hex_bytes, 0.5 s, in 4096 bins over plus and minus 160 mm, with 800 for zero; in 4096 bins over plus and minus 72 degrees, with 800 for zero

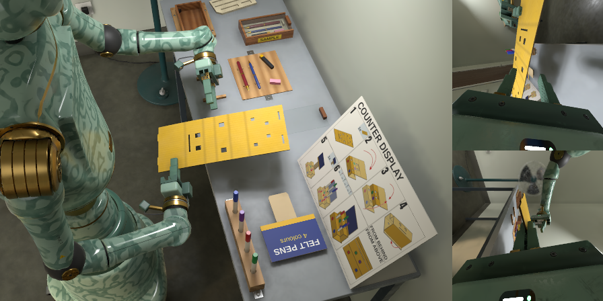R -145 1167 759, -7 -1 100, -23 -97 -2, 2. L -43 1124 949, 15 33 -93, 19 91 36, 45. Base. Camera 1268, 0 82 57, 100 0 0

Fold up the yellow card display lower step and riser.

800800800800800800FFF7FC8258F994D8097DDB69800800800
